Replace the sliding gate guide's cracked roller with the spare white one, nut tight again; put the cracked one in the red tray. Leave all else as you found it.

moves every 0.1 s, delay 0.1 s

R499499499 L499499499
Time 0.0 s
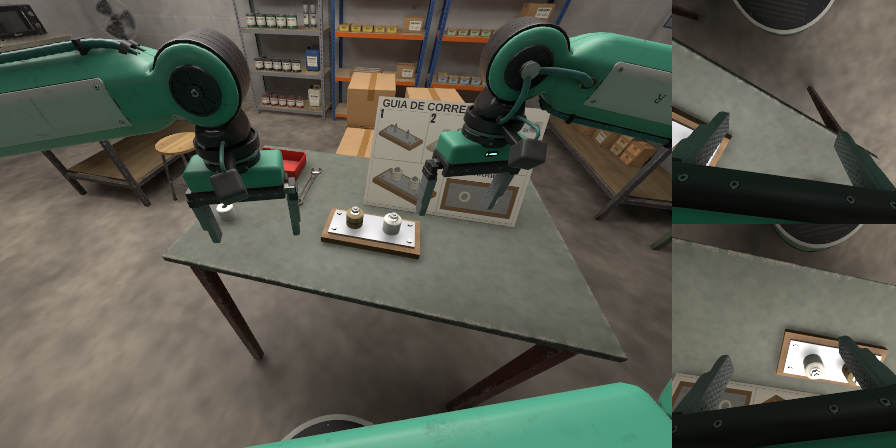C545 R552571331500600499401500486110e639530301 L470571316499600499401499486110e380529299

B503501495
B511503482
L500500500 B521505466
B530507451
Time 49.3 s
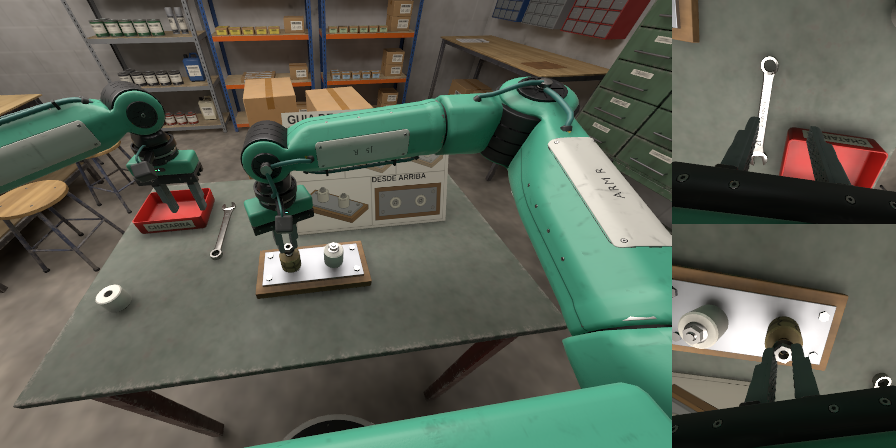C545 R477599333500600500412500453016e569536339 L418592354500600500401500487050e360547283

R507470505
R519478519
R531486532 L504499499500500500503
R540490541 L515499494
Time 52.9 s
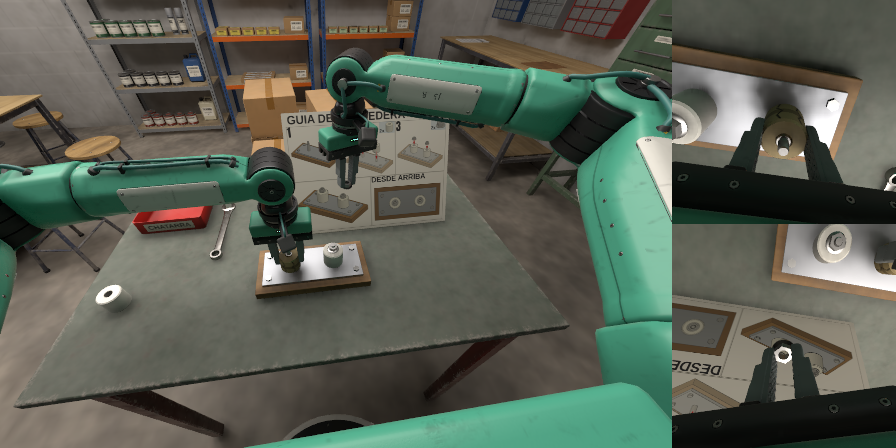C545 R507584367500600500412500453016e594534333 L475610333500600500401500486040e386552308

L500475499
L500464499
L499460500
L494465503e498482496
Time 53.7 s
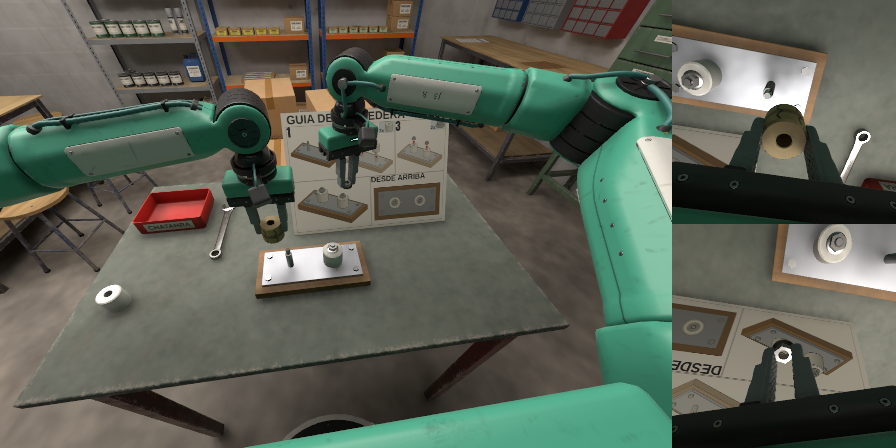C545 R507584367500600500412500453016e594534333 L464590339500600499401500486040e379543302

L448506528501500501500
L448506528
L448506528
L448506528
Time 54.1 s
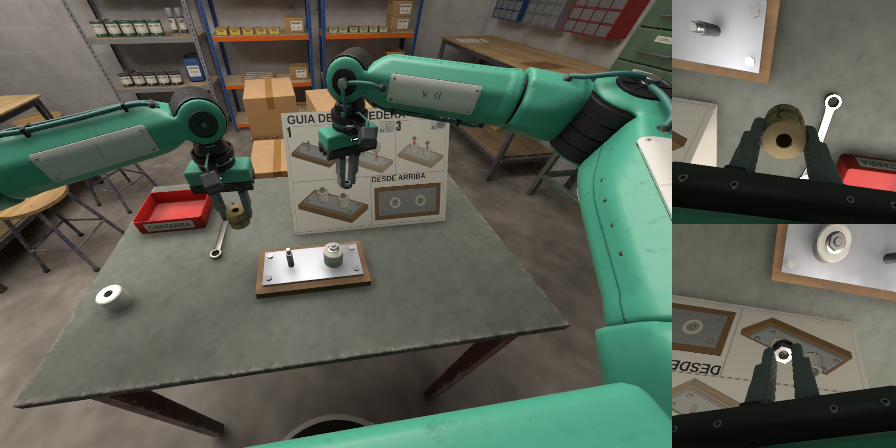C545 R507584367500600500412500453016e594534333 L444593350500600500401500486040e371546296

L447506529e487504487
L447506529
L448505528
L448506528
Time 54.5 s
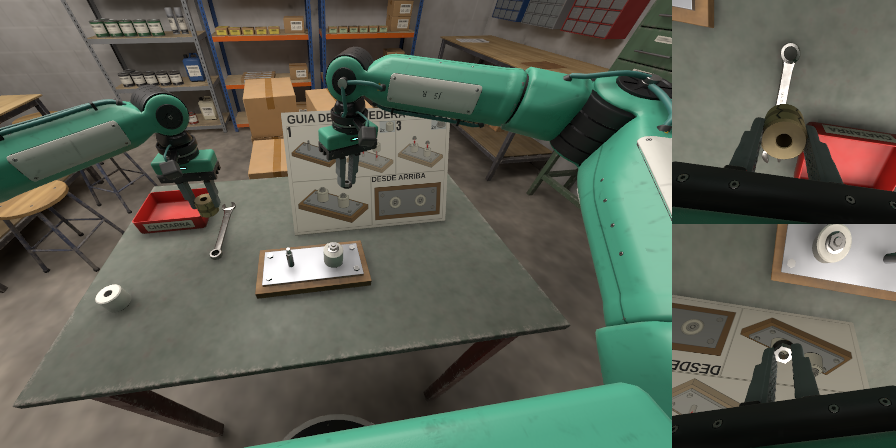C545 R507584367500600500412500453016e594534333 L421596363500600500401500486040e365548290

L449505529
L450505528e503501504
L454505526501500501500
L463503520
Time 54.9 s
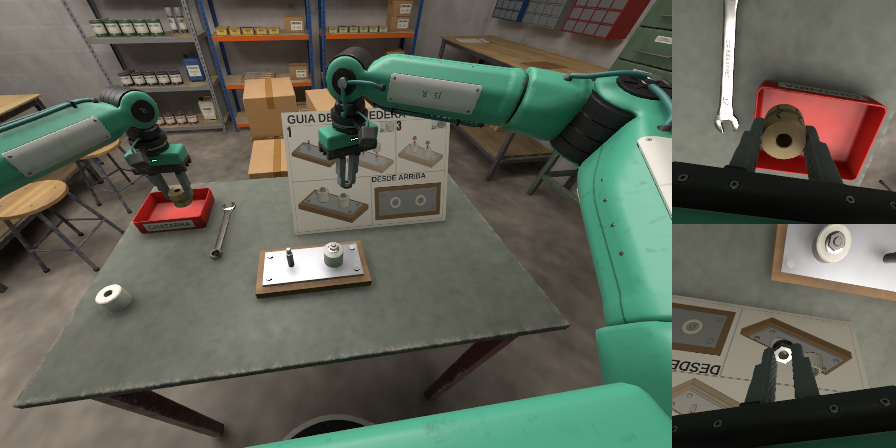C545 R507584367500600500412500453016e595534333 L396599376501600499401501486040e364550289

L476502514
L489499507
hold
hold
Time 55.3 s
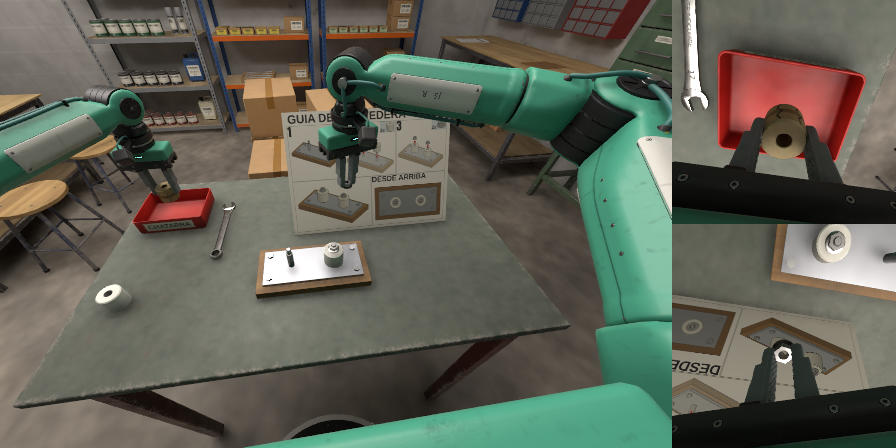C545 R507584367500600500412500453016e595534333 L389600380500600500401500486040e365551290

hold
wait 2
L502498500
L503498500
hold
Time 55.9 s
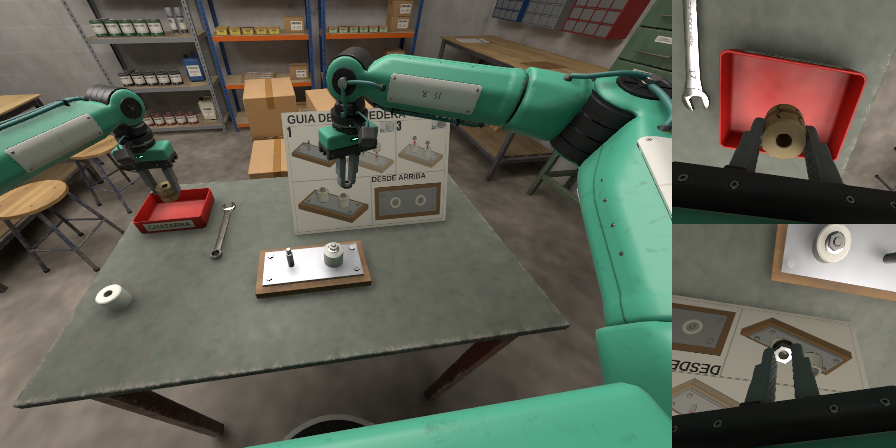C545 R507584367500600500412500453016e595534333 L390600380500600500401500486040e366551290

hold
hold
L500510499
L499522499
L499529499
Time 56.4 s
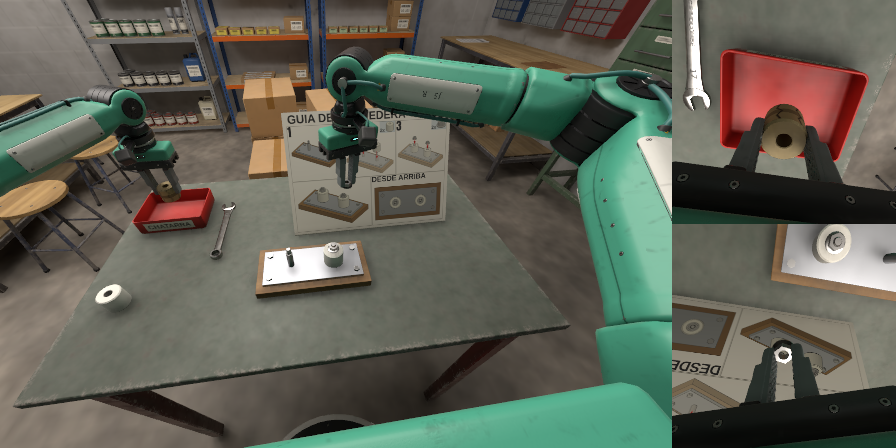C545 R507584367500600500412500453016e594534333 L390602380500600500401500486040e365552290

L500529499
L501522499
L501514499e502504503
hold
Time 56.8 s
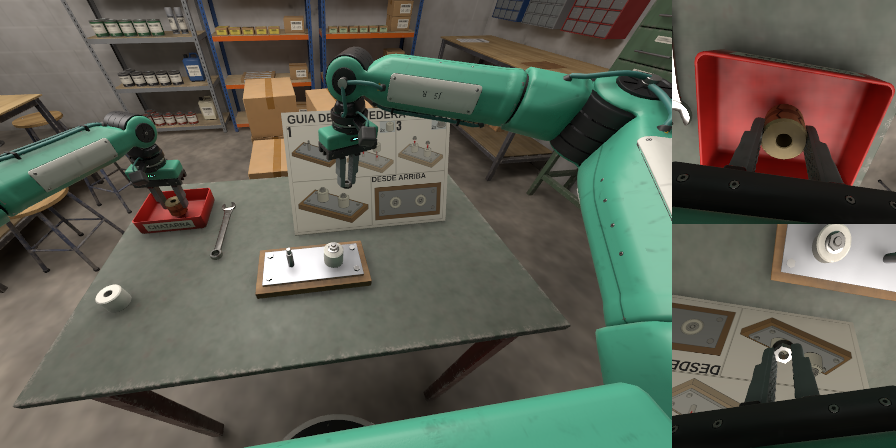C545 R507584367500600500412500453016e595534333 L390614380500600500401500486040e365557290

L501500499
hold
hold
L501499499500500500517
hold
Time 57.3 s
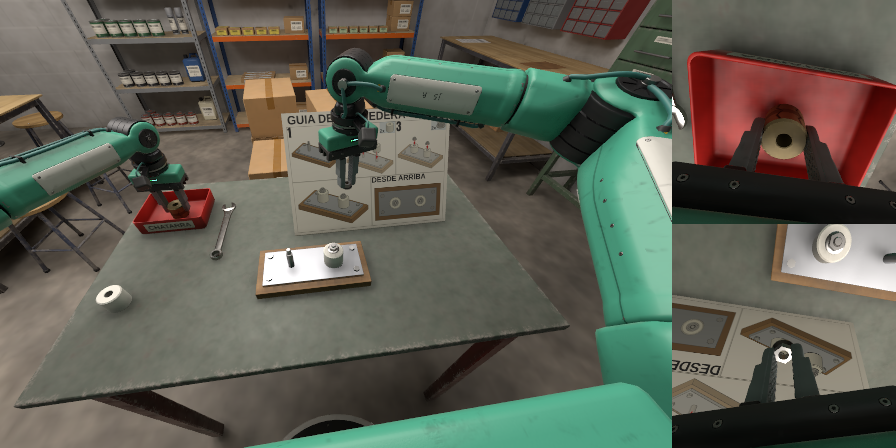C545 R507585367500600500412500453016e595534333 L389616380500600500401500486040e365558290

hold
hold
L501496499
L501484499
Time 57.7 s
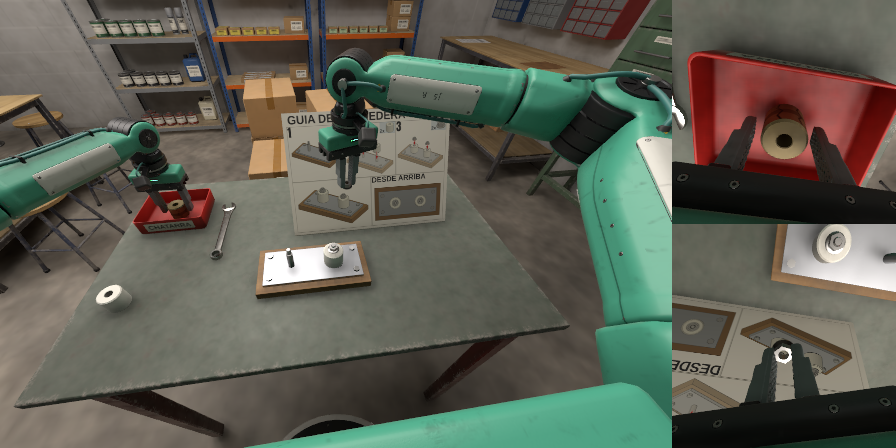C545 R507585367500600500412500453016e595534333 L390616380500600500401500486057e365558290

L501472497
L501467488
L500470475500500500505
L499482457
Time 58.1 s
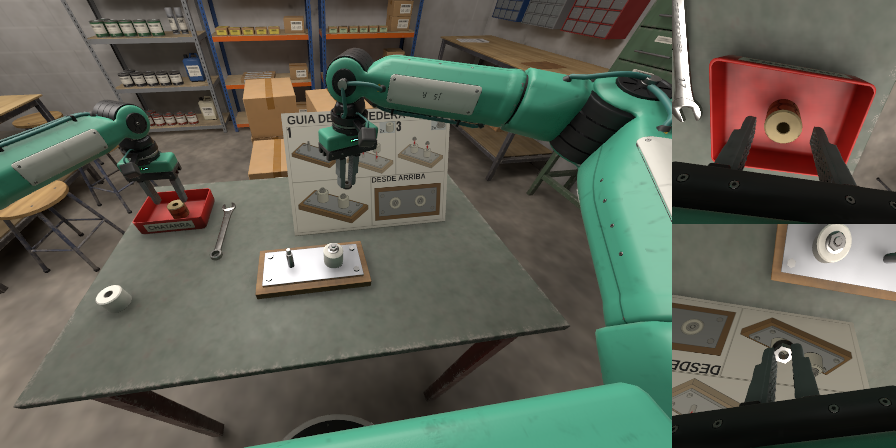C545 R507585367500600500412500453016e594534333 L390605377500600500401500486057e364554288

L499495443500500500506e471499459
L498501434e470500452
L499502432499500500505e473502450
L499502432e477504450
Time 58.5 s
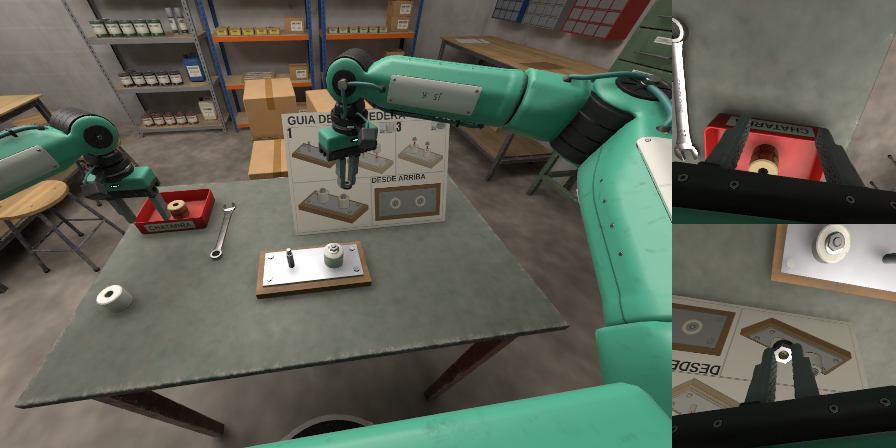C545 R507585367500600500412500453016e595534333 L389603353499600501401500486073e352553271

L499501433e480504448
L499501434499500499500e483503446
L500501437
L500501449
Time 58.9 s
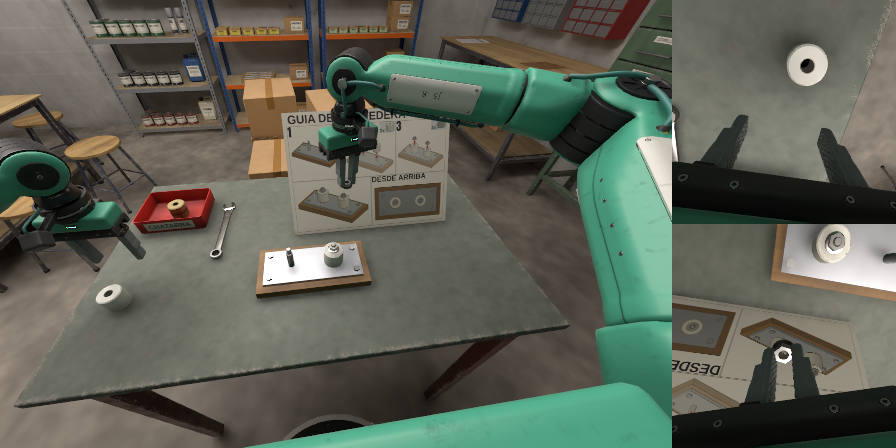C545 R507584367500600500412500453016e595534334 L389603325500600501401500486073e343554247

L500501464
L501500482
R501500500 L501500494
hold
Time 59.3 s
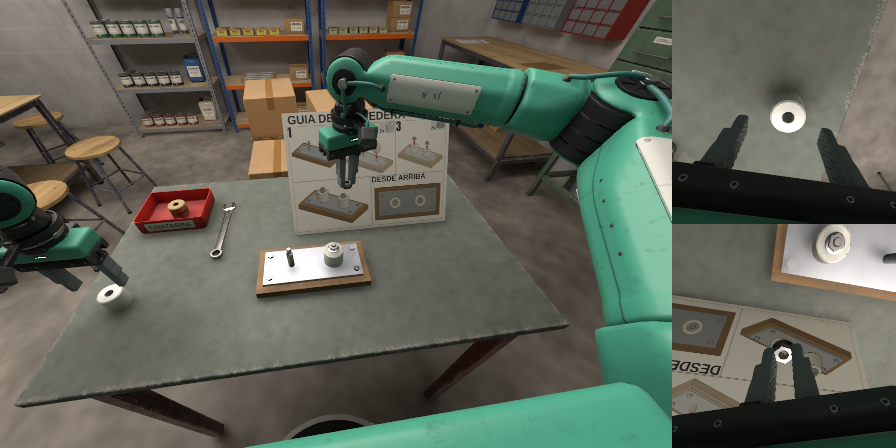C545 R507584368500600500412500453016e595534334 L388604312500600501401500486073e340556234

hold
hold
hold
L499508499500500500495
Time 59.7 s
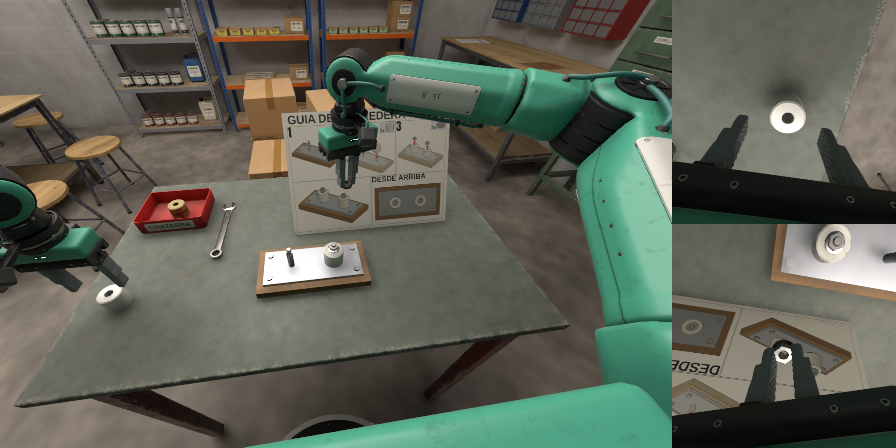C545 R507584367500600500412500453016e594534334 L388604312500600500401500486073e340556233

L497517499
L497523499
L499524499
L501518499
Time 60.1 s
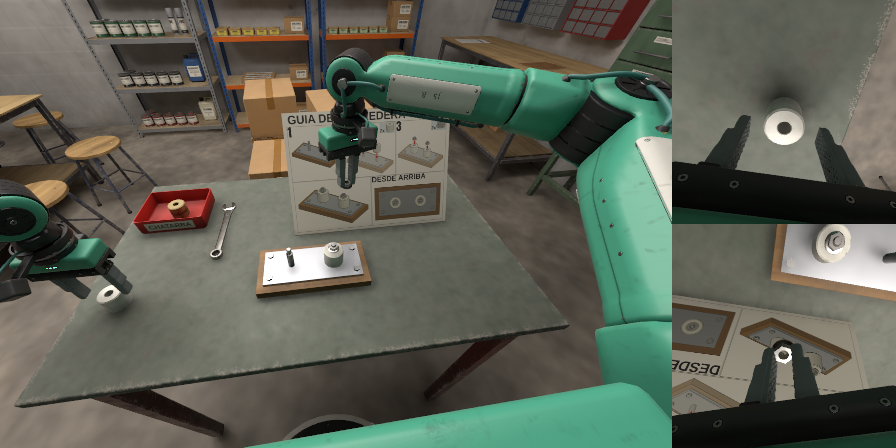C545 R507584367500600500412500453016e594534334 L387612312500600500401500486068e340557233

L501511499
L501504499
hold
L501499499
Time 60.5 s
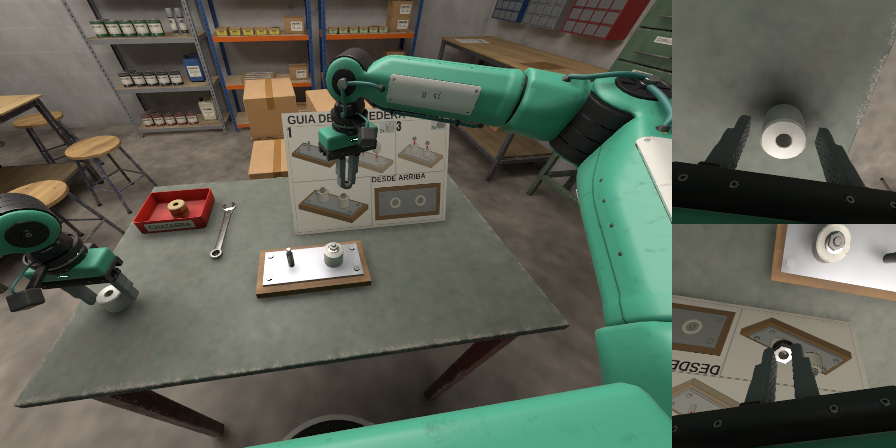C545 R507584367500600500412500453016e594534334 L387617312500600500401500486068e340558232

L501499499500500500460
L501499499500500500460
L501499499500500500460
L501499499500500500490
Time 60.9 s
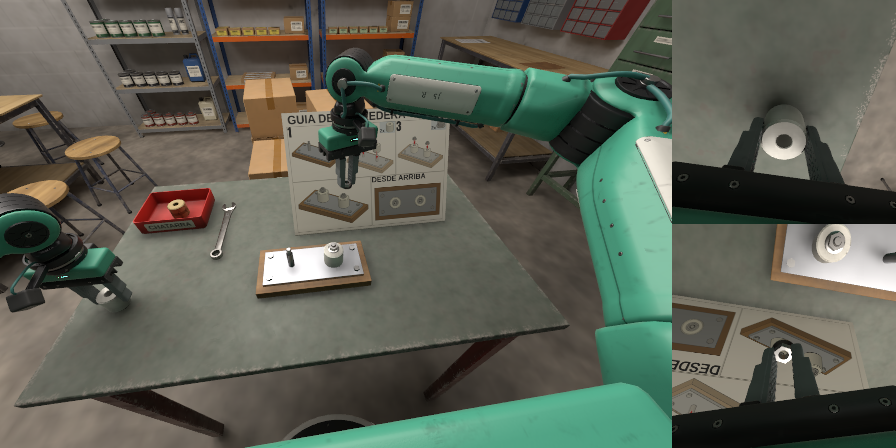C545 R507584367500600500412500453016e594534334 L387617312500600500401500486041e340558232

L501499499500500500490
L501499499500500500490
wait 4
L501486499
L503473500
L513466502
L526468505
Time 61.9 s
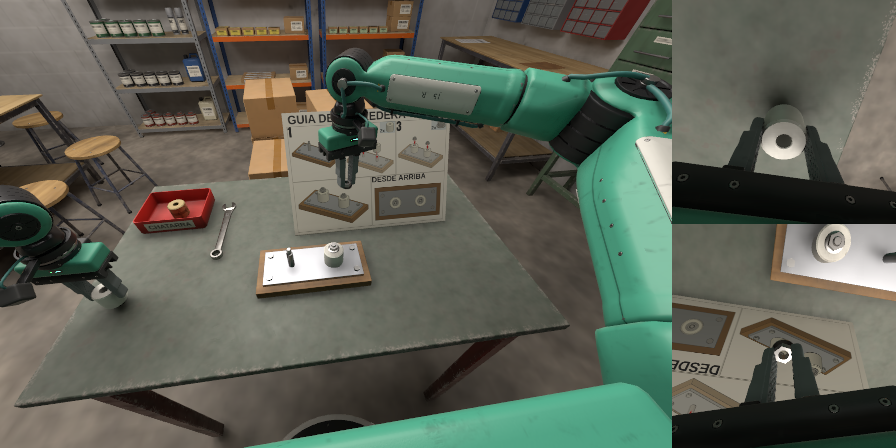C545 R507584367500600500412500453016e595534334 L387612312500600500401500486041e340557232

L543476509e506490538
L555485512
L562488513
L563489512
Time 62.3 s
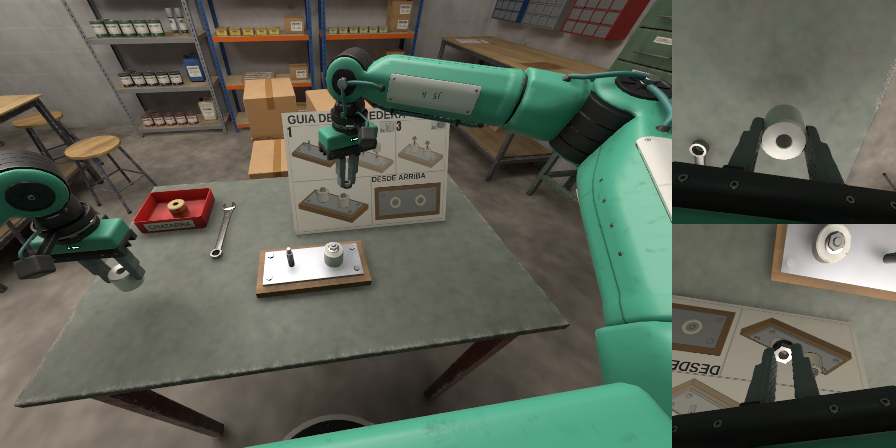C545 R507584368500600500412500453016e594534334 L403601316500600500401500486041e343553247

L563489512e524490559
L561489512e529487557
L561489512
L562489512
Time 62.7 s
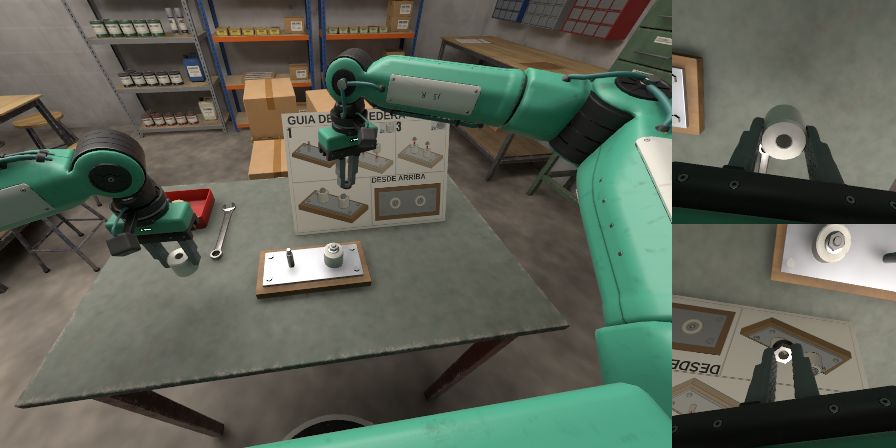C545 R507584367500600500412500453016e594534334 L433596323499600500401499486041e357548278

L562488513
L561489512e546488548
L559492512e546489542
L555495511
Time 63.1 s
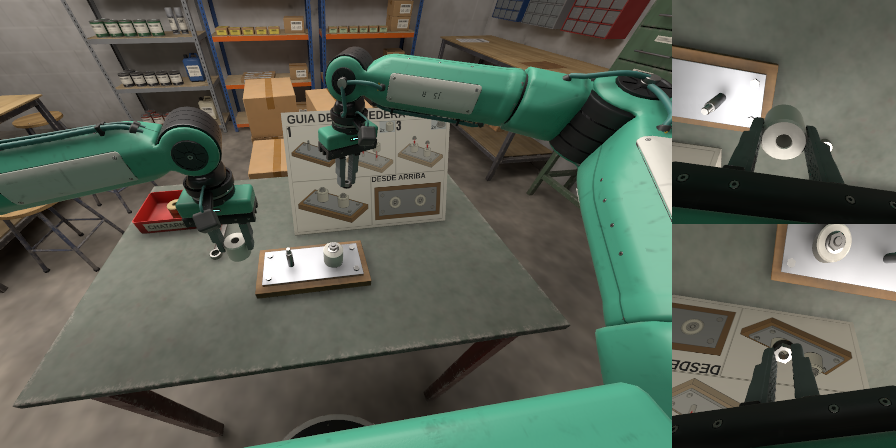C545 R507584367500600500412500453016e594534333 L456593328499600499401499486041e371544295

L543499508
L529502505
L514502502
hold
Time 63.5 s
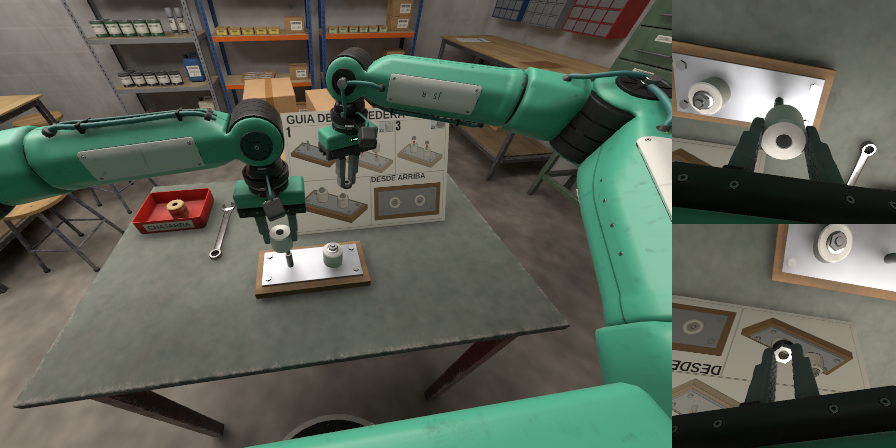C545 R507584367500600500412500453016e594534333 L475592332499600500401499487041e387542308

hold
L499500499
hold
hold
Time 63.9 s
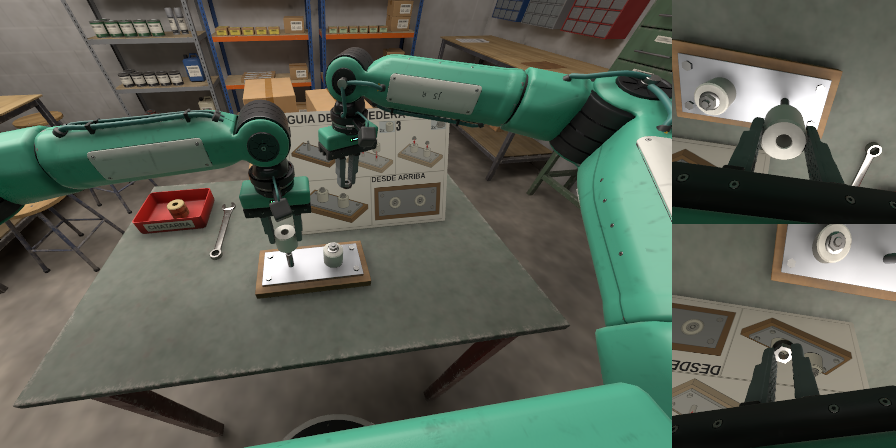C545 R507584367500600500412500453016e594534333 L476592333500600500401500487041e387542308

L499499499
L498499499
hold
hold
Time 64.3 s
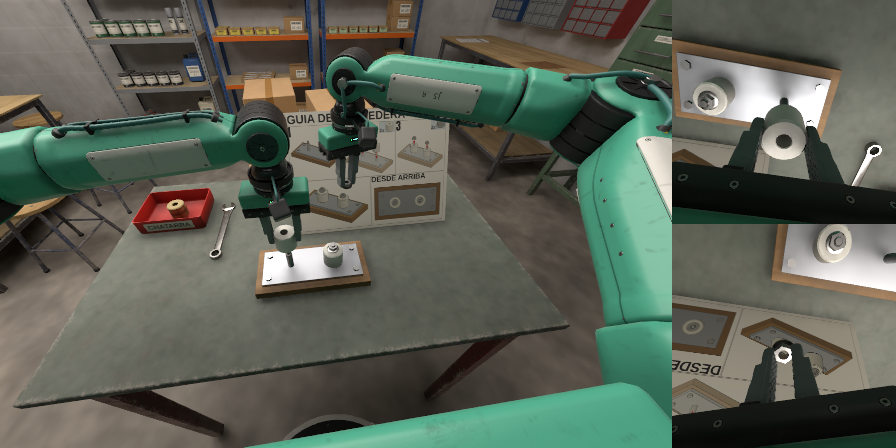C545 R507584367500600500412500453016e594534333 L475592333500600500401500486041e387542307

hold
L500506498
L500512498
L500515498
L500516499
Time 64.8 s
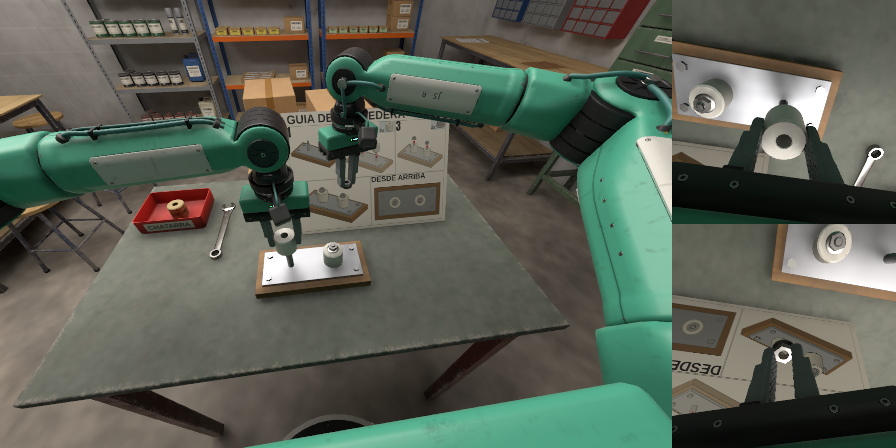C545 R507584367500600500412500453016e594534333 L475596332500600500401500487041e387545308

L500520499
L500524499
L500524498e499511501
L500520498
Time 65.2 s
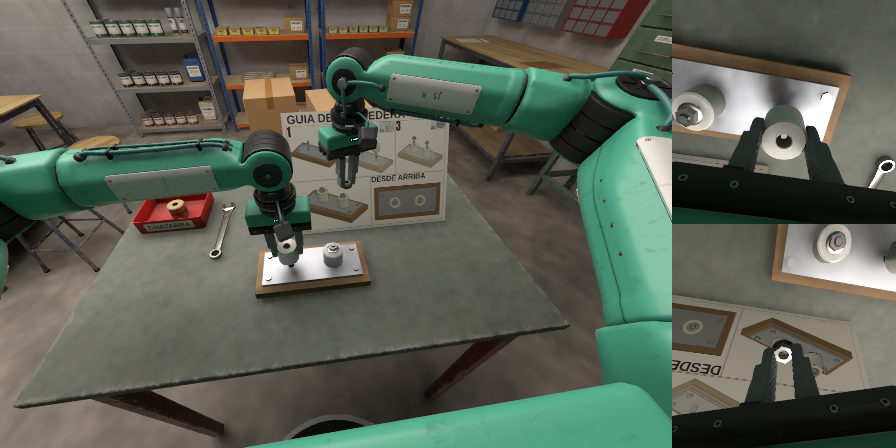C545 R507584367500600500412500453016e594534333 L475604333500600500401500486041e386549308

L500510498
hold
hold
L500500498500500500520
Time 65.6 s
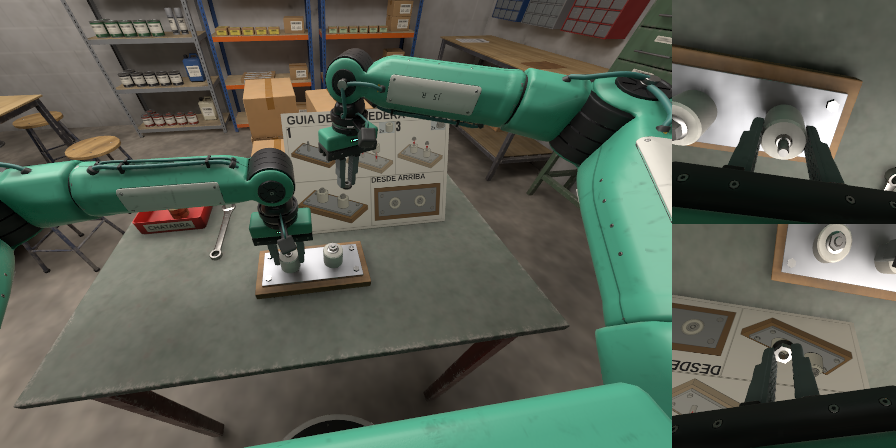C545 R507585367500600500412500453016e594534333 L475610332500600500401500486041e386552308

L500498498
L500486499
L499472500
L496462501
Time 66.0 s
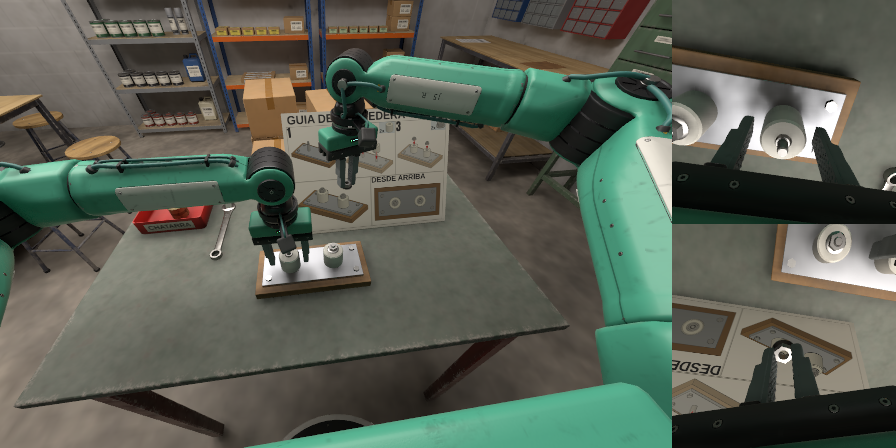C545 R507585367500600500412500453016e594534333 L475608332500600500401500486061e386551308

L490459503
L474471509
L457487516500500500494e472496479
L445497521
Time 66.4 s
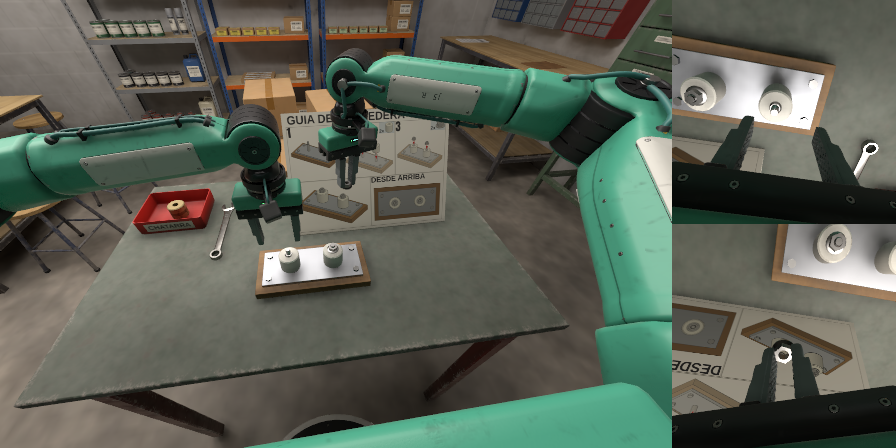C545 R507585367500600500412500453016e594534334 L470593334500600500401500487061e382544305

R498499497 L440499522500500500496
R491501489 L439499523
R482504479 L440498523
R472507468 L441499522e479502477
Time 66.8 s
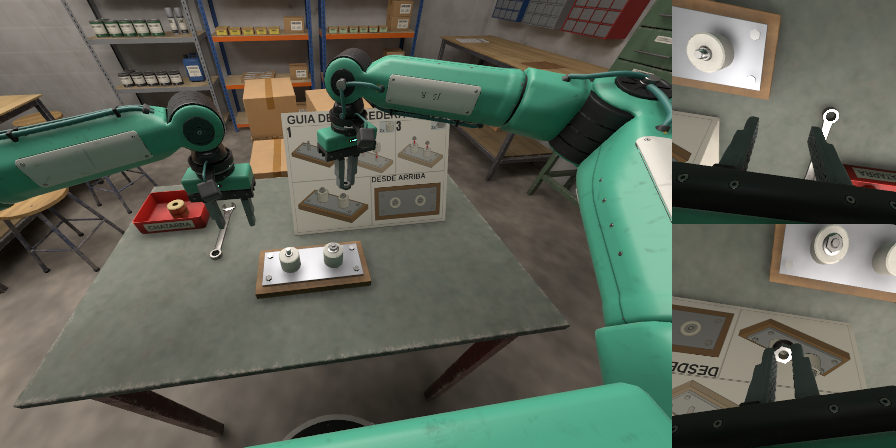C545 R506585365500600500411500453016e593534334 L445592344501600500401501487052e368546293

R464509459 L443499521501500501500
R459510455e468500508 L455498516
R458511454e465498507 L470499511
R462512456e464500506 L486499505
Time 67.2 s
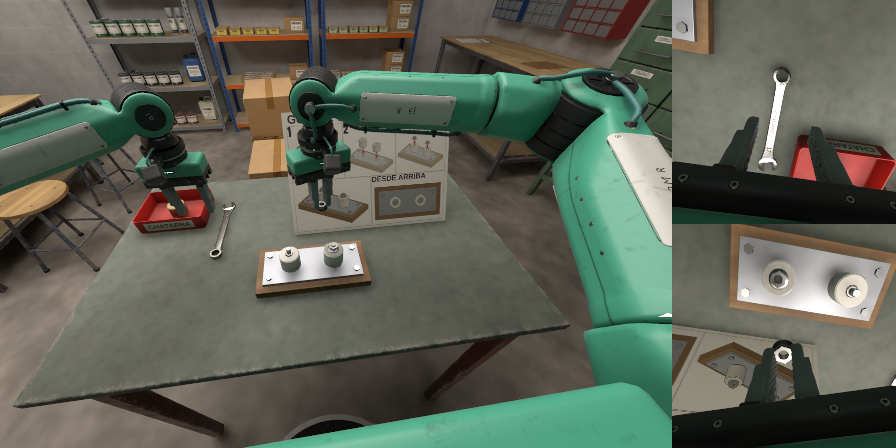C545 R489589347501600501412501453016e580533337 L420592353501600500401501487052e360547283

R467513461499499501500e467503505
R479517474
R490519487 L502499500
R498513496 L502499500
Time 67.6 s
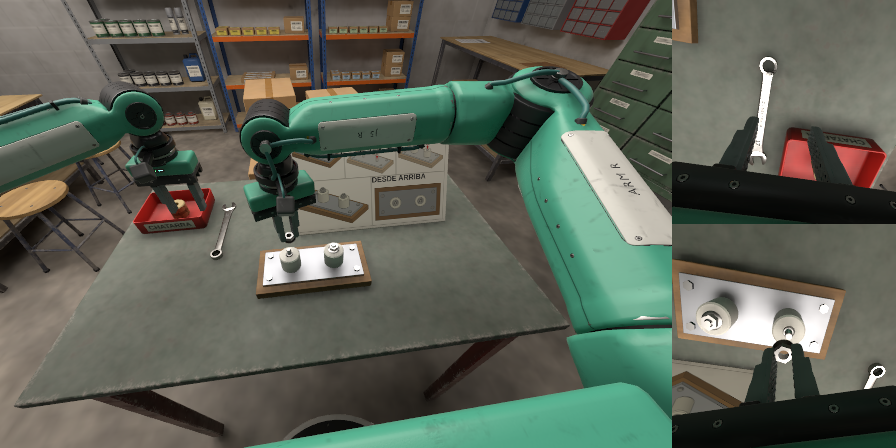C545 R477597334500600500412500453016e570535339 L418592354500600500401500487052e360547283

hold
hold
hold
hold
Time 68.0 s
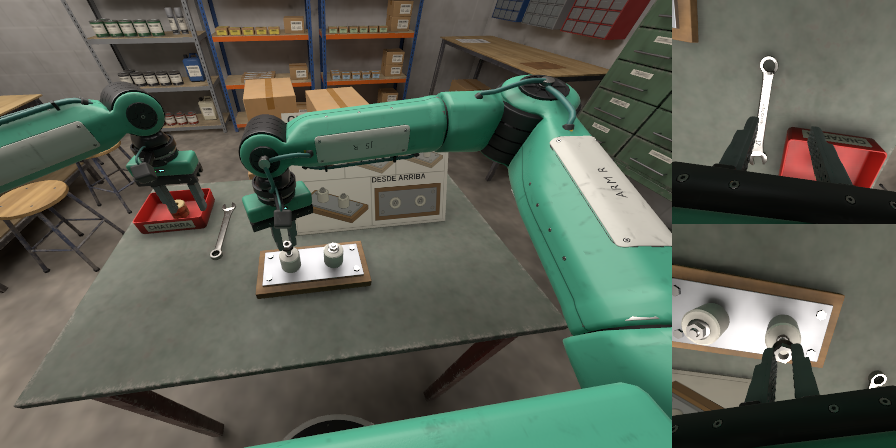C545 R476599333500600500412500453016e569536339 L418592354500600500401500487052e360547283

hold
L502499500
R502499500 L503498500
hold
R502499499
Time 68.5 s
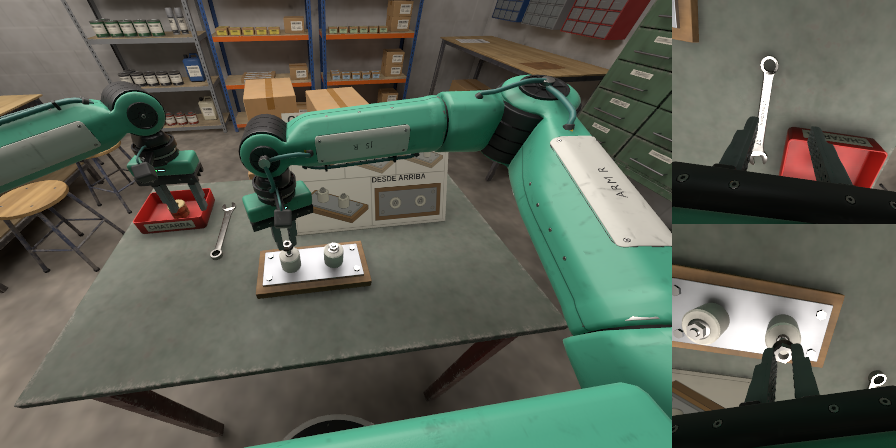C545 R476599333500600500412500453016e570536339 L418592354500600500401500487052e360547283

hold
hold
R501500499
R501501499
R501503499
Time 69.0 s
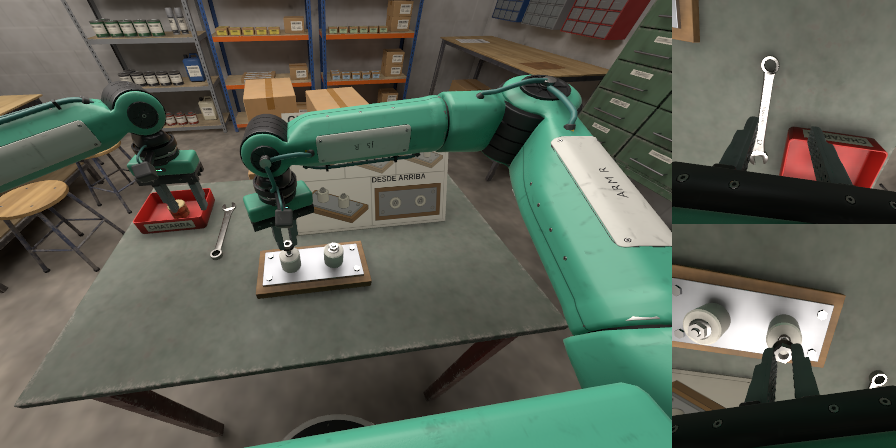C545 R477599333500600500412500453016e570536339 L418592354500600500401500487052e360547283

R501505499
R501505499
R501505499
R501505499
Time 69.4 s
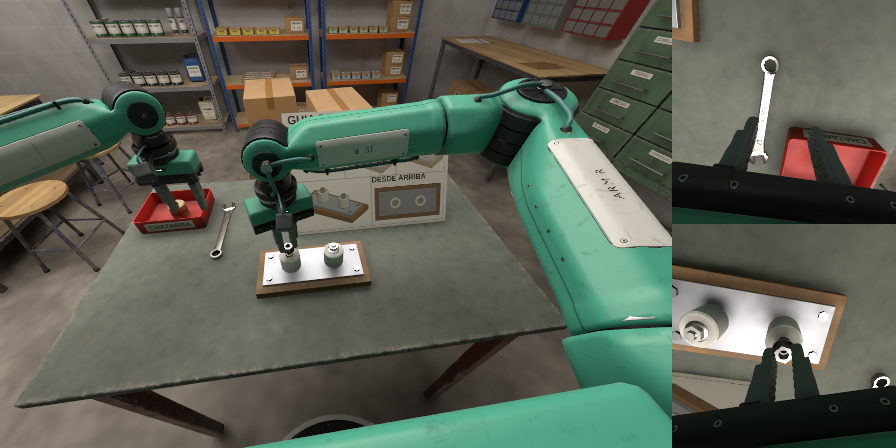C545 R476601333500600500412500453016e569537339 L418592354500600500401500487052e360547283

R501505499
R501503499
R501501499
hold
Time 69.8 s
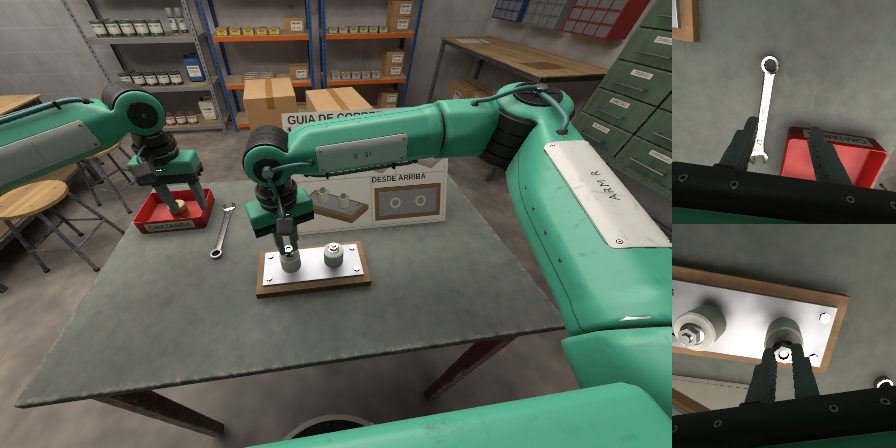C545 R476603333500600500412500453016e569538339 L418592354500600500401500487052e360547283

hold
R501501499500523500500 L501499499
R501500499500545500500
R501500499500553500500e498491498
R501500499500554500500
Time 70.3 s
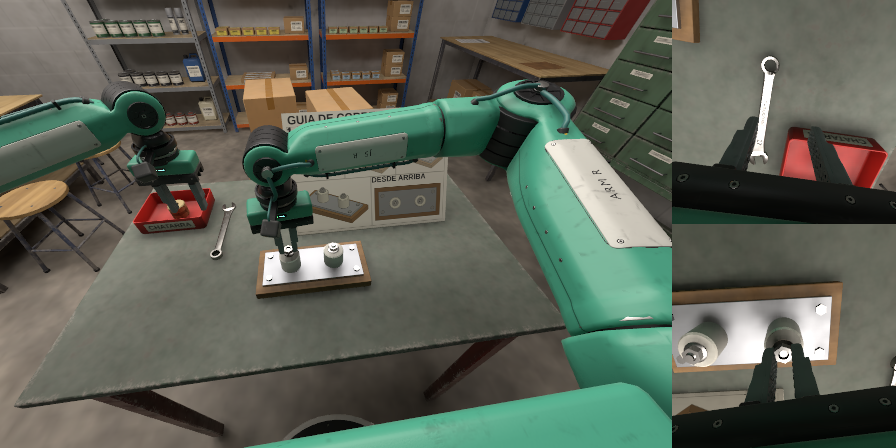C545 R476603333500600500401500483016e569537339 L418592354500600500401500487052e360547283

R500500499500553500500
R500500499500554500500e497491498
R499500499500554500500
R499500499500553501500
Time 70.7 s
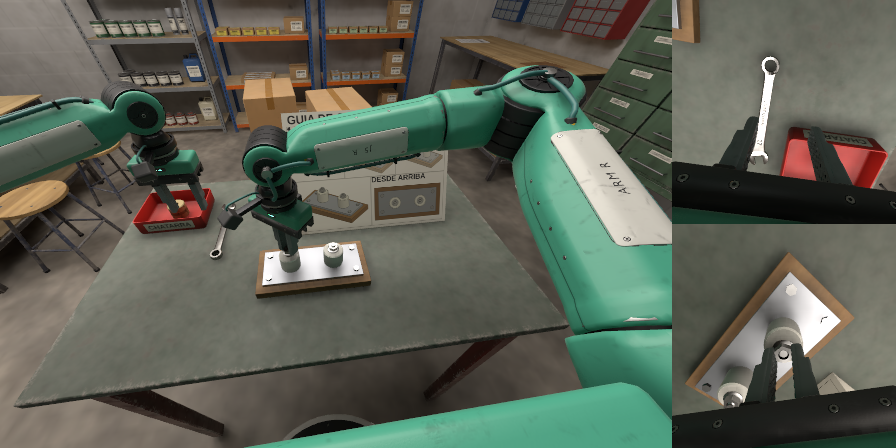C545 R477603333501600500425500567016e568531338 L418592354500600500401500487052e360547283

R499500499500554501500e498490497
R498500499500553501500
R498500500500553501500
R498500500500554501500e496488496
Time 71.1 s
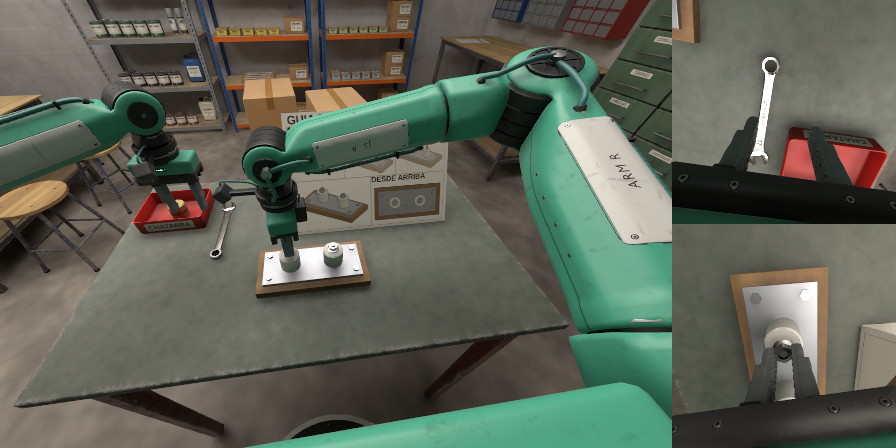C545 R477603333501600500496500600016e567526337 L418592354500600500401500487052e360547283

R498500500500554501500
R498500501500554501500
R498500501500554501500
R498500501500553501500e494486495
